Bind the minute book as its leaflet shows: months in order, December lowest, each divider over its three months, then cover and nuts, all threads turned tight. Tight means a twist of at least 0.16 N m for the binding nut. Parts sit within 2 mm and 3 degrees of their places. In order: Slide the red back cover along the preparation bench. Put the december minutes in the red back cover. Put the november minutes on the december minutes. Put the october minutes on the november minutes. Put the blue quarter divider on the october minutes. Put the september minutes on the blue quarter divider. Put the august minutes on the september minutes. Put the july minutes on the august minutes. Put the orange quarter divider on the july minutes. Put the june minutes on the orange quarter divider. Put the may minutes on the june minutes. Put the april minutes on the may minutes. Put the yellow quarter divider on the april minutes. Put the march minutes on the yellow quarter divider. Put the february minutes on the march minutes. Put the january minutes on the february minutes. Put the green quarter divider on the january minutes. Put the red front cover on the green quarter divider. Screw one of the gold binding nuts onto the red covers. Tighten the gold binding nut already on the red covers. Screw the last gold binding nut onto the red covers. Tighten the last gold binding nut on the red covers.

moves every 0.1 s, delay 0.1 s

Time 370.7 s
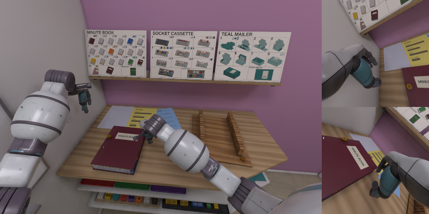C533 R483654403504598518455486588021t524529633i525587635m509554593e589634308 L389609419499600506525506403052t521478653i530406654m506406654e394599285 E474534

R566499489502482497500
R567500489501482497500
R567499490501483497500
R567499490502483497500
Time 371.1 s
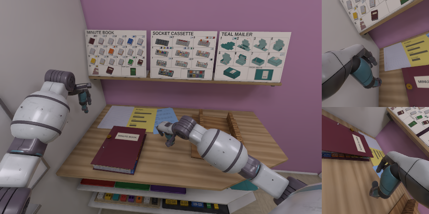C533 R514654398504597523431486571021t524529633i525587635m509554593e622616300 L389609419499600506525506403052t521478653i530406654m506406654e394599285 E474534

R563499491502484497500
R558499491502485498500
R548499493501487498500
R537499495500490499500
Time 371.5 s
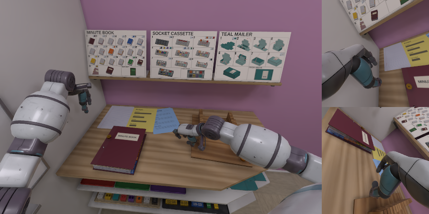C533 R535653394502596528418486556021t524529633i525587635m509554593e645587295 L389609420499600506525506403052t521478653i530406654m506406654e394599285 E474534

R529500496500493499500
R527500496500493499500
R527500496501493499500
R524499497501494499500e501424521
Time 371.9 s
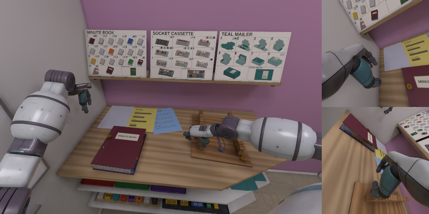C533 R548653393501596529412487546021t524529633i525587635m509554593e652561297 L389610419499600505525506403052t521478653i530406654m506406654e394599285 E474534

R519500497500495499500e491422528
R516499498500496499500e486432527
R515501496500496499500e485446522
R516500497500495499500e483453518
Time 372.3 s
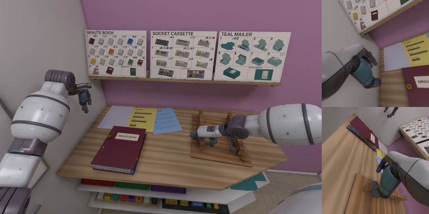C533 R556653391500595530409487540021t524529633i525587635m509554593e648534307 L389610419499600505525505403052t521478653i530406654m506406654e394599285 E474534

R517500497500496499500e481456519
R518500497501496499500e479457519
R516499497501495499500e481464516
R523500496500494498500e481469513
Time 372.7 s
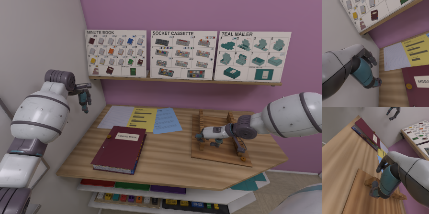C533 R563653390499595532407488534021t524529633i525587635m509554593e640518314 L389609419499600506525506403052t521478653i530406654m506406654e394599285 E474534

R542500493501489497500e475461515
R559501490502485497500
R566502490502484497500
R566505491502485497500
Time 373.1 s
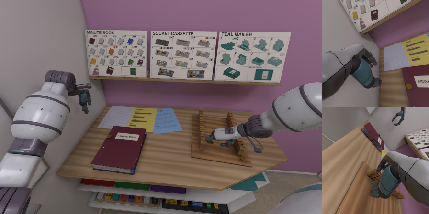C533 R582653387497594534402490517021t524529633i525587635m509554593e632504319 L389610419499600505525505403052t521478653i530406654m506406654e394599285 E474534

R564511490501487497500e495503507
R559518491501489497500e501514506
R550524493501492498500e506522504
R537528495501495499500
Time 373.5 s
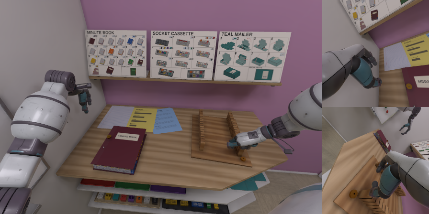C533 R607657384493593535400493498021t524529633i525587635m509554593e632508320 L389610419499600505525506403052t521478653i530406654m506406654e394599285 E474534

R523530496500497499500
R511527498
R504522500
R501516500
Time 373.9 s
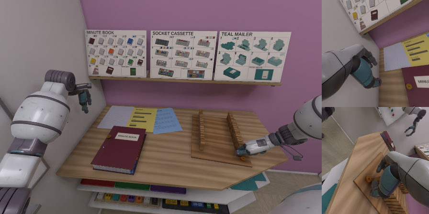C533 R615669382492593535400494494021t524529633i525587635m509554592e636520320 L389609419499600506525506403052t521478653i530406654m506406654e394599285 E474534

R500508501
hold
hold
R500500500m500500501
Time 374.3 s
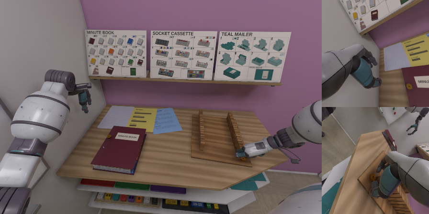C533 R616672382492593535400494494021t524529633i525587635m509554593e637522320 L389609420499600506525506403052t521478653i530406654m506406654e394599285 E474534

R500502500
R499506500500499500500
R499510501m499501500
R499511501500499499500e500509502
R500509501500499499500e500508502
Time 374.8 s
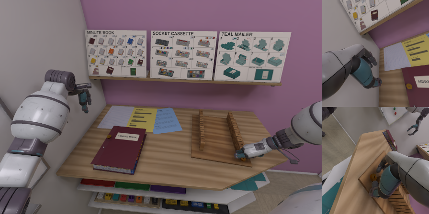C533 R615675382492593535400495493021t524530633i525587635m508555593e637525320 L389610419499600505525506403052t521478653i530406654m506406654e394599285 E474534

R500505501500499500500e500505501
Re500502500
Rt500500501
Rm501499501
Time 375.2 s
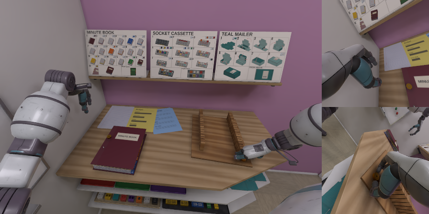C533 R615677383492593536400495492021t524530633i525587635m508555593e638526320 L389609420499600506525506403052t521478653i530406654m506406654e394599285 E474534

Rt500502501i500498501
Rt500504500i500496500
Ri501495500
Rt501504500i501495500m500500499
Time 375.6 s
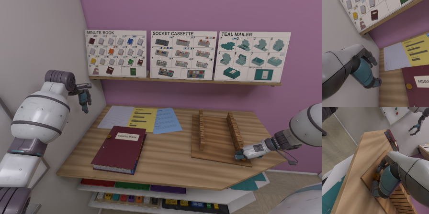C533 R615677383492593536400495492016t523533633i526584635m509554593e638526320 L389610420499600505525506403052t521478653i530406654m506406654e394599285 E474534

Ri501495500
Ri500495500
Rt500502500i500495500
Rt500501500i499500500
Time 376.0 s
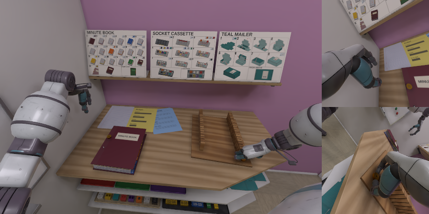C533 R615676383492593536400495492012t524534633i526579635m509554593e638526320 L389609420499600506525506403052t521478653i530406654m506406654e394599285 E474534

Ri500499499
Rt501503499i501496498m500500496
R500502500t501505498i501494497
Ri501495498m500500496
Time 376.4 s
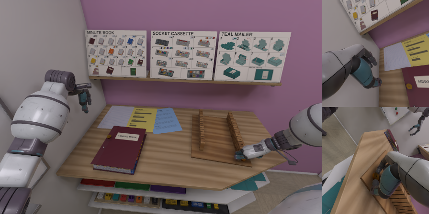C533 R615677383492593536400495492011t524535633i526578634m509555590e638526320 L389610420499600506525506403052t521478653i530406654m506406654e394599285 E474534

R500501500t501505498i501494498m500500496
Rt501505499m500500496
Rm500500496
Rm500500496
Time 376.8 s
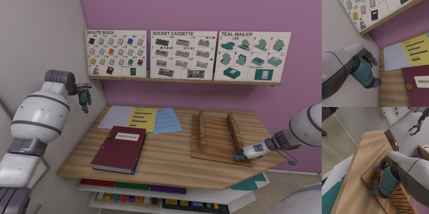C533 R615677383492593535400495492010t524536632i526578634m509555586e638527320 L389610420499600505525506403052t521478653i530406654m506406654e394599285 E474534

hold
Rm500500496
hold
R499498499
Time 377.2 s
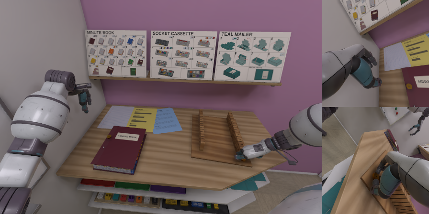C533 R615677383492593535400495492010t524536633i526578635m509555581e638527320 L389610420499600506525506403052t521478653i530406654m506406654e394599285 E474534

R498489497m500501498
R495480494500501500500t501503499i501496499
R488472488500503500500
R479469480500505500500
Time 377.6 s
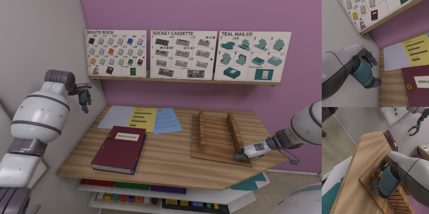C533 R613669380493593536400495494011t524536633i527578635m509556579e636518319 L389609419499600505525506403052t521478653i530406654m506406654e394599285 E474534

R469469472500507500500t500504498i500495498e496459488
R460473470500509500500i500494498e499463484
R453478476500509500500t501505498e504475482
R447486485499508501500e509491483
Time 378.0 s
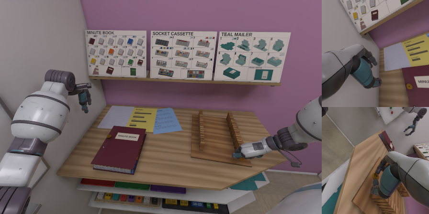C533 R600659370497593537400495505010t524536633i526578635m509556579e637503313 L389609420499600506525506403052t521478653i530406654m506406654e394599286 E474534

R441490498500507501500e515507484
R445496504500505501500
R464498504500503501500
R481499503
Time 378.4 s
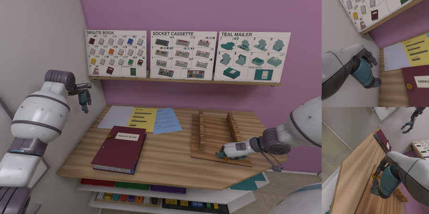C533 R577656369500593537401495514010t524536633i526578635m509556579e643509307 L389609420499600506525506403052t521478653i530406654m506406654e394599286 E474534

R488499503500501500500
R488499503
R488500502500501501500
R488500503e506513496
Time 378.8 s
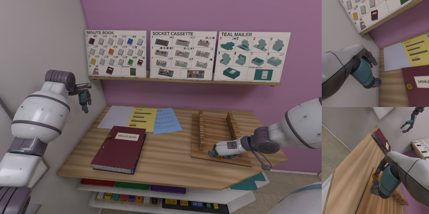C533 R572656370501593536401495516010t524536633i526578635m509556579e645513305 L389610420499600505525506403052t521478653i530406654m506406654e394599286 E474534

R488500503501501500500e509516492
R488500503501501500500
R489500502500502500500
R488498503
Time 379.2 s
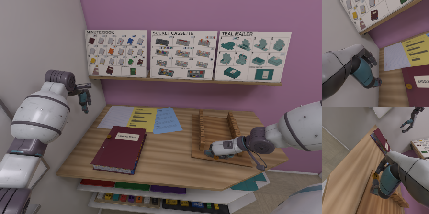C533 R567655370501593537402495517010t524536633i526578635m509556579e650520301 L390610419499600505525505403052t521478653i530406654m506406654e394599285 E474534

R487499501
R488501502500501500500
R487500504
R487499503
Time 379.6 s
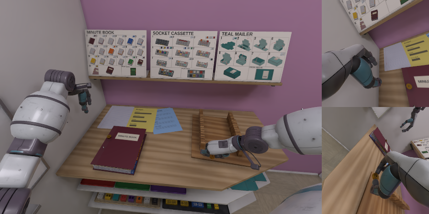C533 R562655371502593536402494519010t524536633i526578635m509556579e653530297 L390609419499600506525506403052t521478653i530406654m506406654e394599285 E474534

R488500502500501500500
R488500503
R487500502500502500500
R487499502
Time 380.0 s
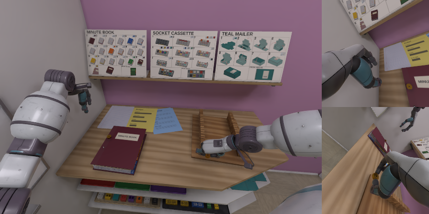C533 R556655372503593536402495521010t524536633i526578635m509556579e654536297 L390609419499600505525506403052t521478653i530406654m506406654e394599285 E474534

R487499503
R488500502500501500500
R480500504500502500500
R460499508501504500500
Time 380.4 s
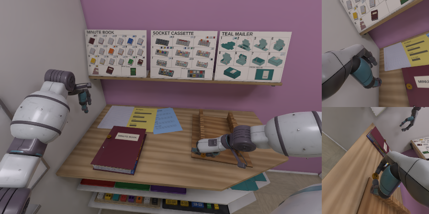C533 R549655374503593536403495523010t524536633i526578635m509556579e653542300 L390609419499600505525506403052t521478653i530406654m506406654e394599285 E474534

R442500511500505500500
R434499514500506500500e477563525
R433498514501506500500
R434498513501506500500
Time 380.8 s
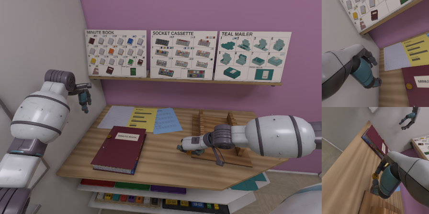C533 R527655379506593535405495529010t524536633i526578635m509556579e643566310 L389610420499600505526506403052t521478653i530406654m506406654e394598285 E474534

R435499512501505500500
R434499513501505500500
R434498514501506500500
R434499513501506500500
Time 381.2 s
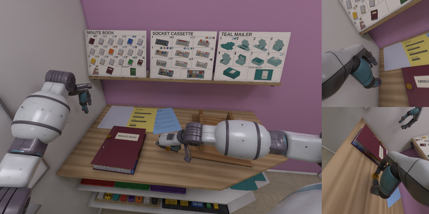C533 R496655385509593535408495538010t524536633i526578635m509556579e623591322 L389610420499600506525506403052t521478653i530406654m506406654e394599285 E474534

R434499512501505500500e438541525
R434500512501505500500e436535524
R434501512501504500500
R434503510
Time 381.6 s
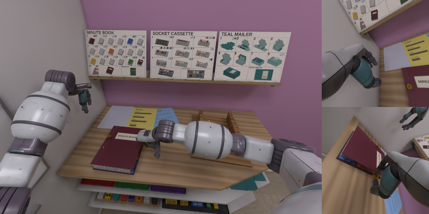C533 R472655390511593534410495544010t524536633i526578635m509556579e597606331 L389610420499600505525506403052t521478653i530406654m506406654e394599285 E474534

R433502510501501500500
R434503509
R435505508e436511511
R437506508e439506509
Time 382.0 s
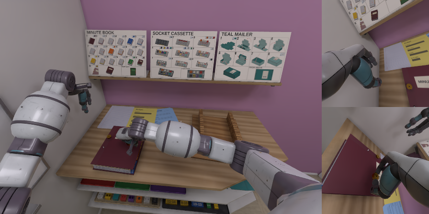C533 R445656394512593534411495546010t524536633i526578635m509556579e569614337 L389610420499600505525506403052t521478653i530406654m506406654e394599285 E474534

R441505508
R447506507
R456506506
R466506504
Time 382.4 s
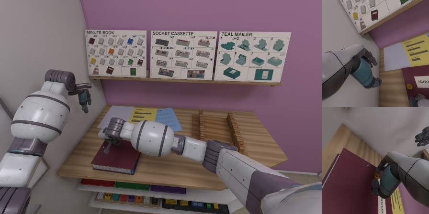C533 R421659397513593534411495546010t524536633i526578635m509556579e546615339 L389610420499600505525506403052t521478653i530406654m506406654e394599285 E474534

R477505503
R490503502
hold
hold
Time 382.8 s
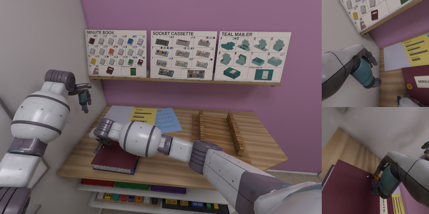C533 R413660398512593535411495546010t524536633i526578635m509556579e540615338 L389610420499600505525506403052t521478653i530406654m506406654e394599285 E474534

hold
hold
R499500500
R498501499
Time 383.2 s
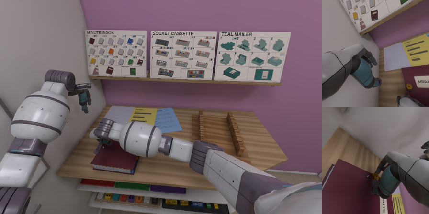C533 R413660398512593535411495545010t524536633i526578635m509556579e540615338 L389610420499600505525506403052t521478653i530406654m506406654e394599285 E474534

R498503499
R497504498
R497504498
R497503498
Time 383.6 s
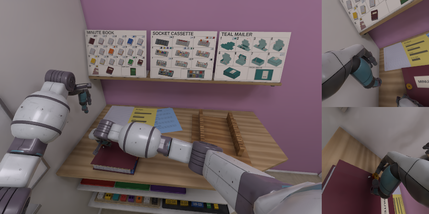C533 R411662397512593535411494545010t524536633i526578635m509556579e539615338 L389610420499600505525506403052t521478653i530406654m506406654e394599285 E474534

R497503498t499505498i501494497
R497503498
R497504498
R498503499
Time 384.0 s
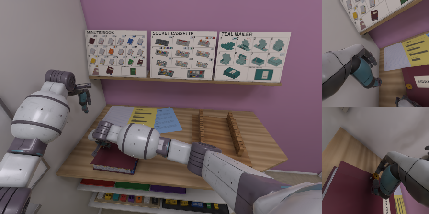C533 R410663397512593535411495545010t523536633i526577635m509556579e538616337 L389610420499600505525506403052t521478653i530406654m506406654e394599285 E474534

R499502500
R500501500
R500502500
R500502500
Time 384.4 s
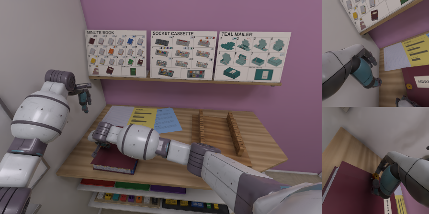C533 R410664397512593535411495545010t523536633i526577635m509556579e537616337 L389610420499600505525506403052t521478653i530406654m506406654e394599285 E474534

R500502500
hold
R500502500
R500502500
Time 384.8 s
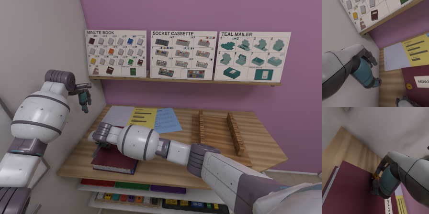C533 R410665397512593535411494545010t523536633i526577635m509556579e537617336 L389610420499600505525506403052t521478653i530406654m506406654e394599285 E474534

R500502500
R500502500t502505498
R500500500
hold
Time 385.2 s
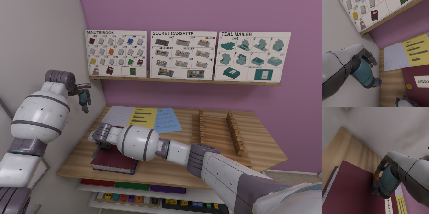C533 R410665397512593535411494545010t523536632i526577635m509556579e537617336 L389610420499600505525506403052t521478653i530406654m506406654e394599285 E474534

hold
hold
hold
hold
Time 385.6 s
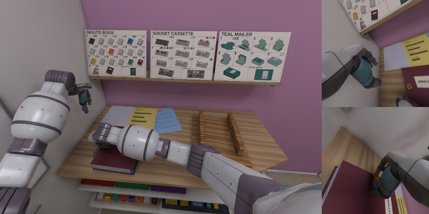C533 R410665397512593535411495545010t523536633i526577635m509556579e537617336 L389610420499600505525506403052t521478653i530406654m506406654e394599285 E474534

R500500500
R500499500
hold
R501499499
R502499499
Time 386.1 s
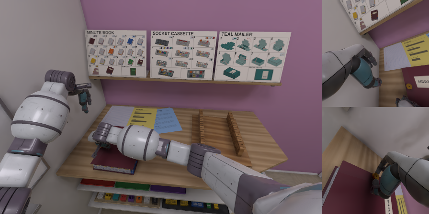C533 R410665396512593535411495545010t524536633i526577635m509556579e538617336 L389610420499600505525506403052t521478653i530406654m506406654e394599285 E474534

R503499499
hold
R501501499
R500502499
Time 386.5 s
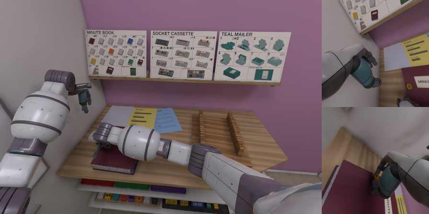C533 R411664396512593535411494545010t524536633i526577635m509556579e538617336 L389609420499600506525506403052t521478653i530406654m506406654e394599285 E474534

R500502500
R500502500
R500502500
R500502500
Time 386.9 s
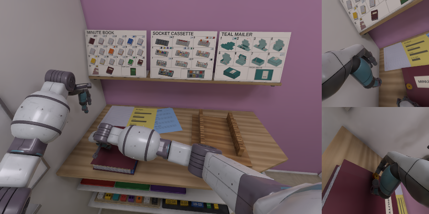C533 R411666396512593535411494545010t524536633i526577635m509556579e538617336 L389610420499600505525506403052t521478653i530406654m506406654e394599285 E474534

R500502500
R500499500
hold
hold
hold
